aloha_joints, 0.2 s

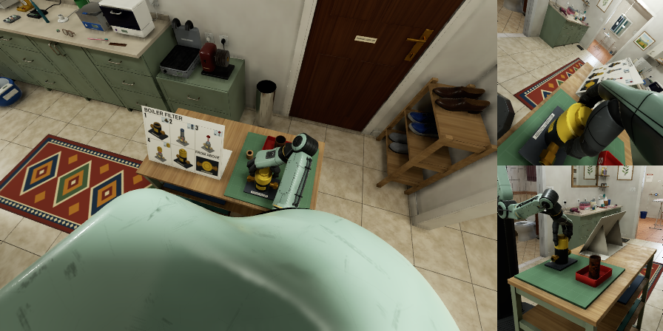R joints -20 11 99 40 -111 -85, 427 252 1014, 1 1 -100, -49 87 0, 74, tips 20 10 149, 31 103 150, 8 103 150, -13 48 80. Torso joints 837. Camera 81 43 1800, 37 32 -87, 65 -76 0
[-0.346, 0.193, 1.733, 0.697, -1.940, -1.480, 0.64, 0.020, 0.010, 0.149, 0.031, 0.103, 0.150, 0.008, 0.103, 0.150, -0.013, 0.048, 0.080, 0.837]

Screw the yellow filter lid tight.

[-0.343, 0.176, 1.756, 0.692, -1.915, -1.424, 0.49, 0.020, 0.011, 0.149, 0.031, 0.099, 0.150, 0.008, 0.099, 0.150, -0.013, 0.049, 0.079, 0.837]
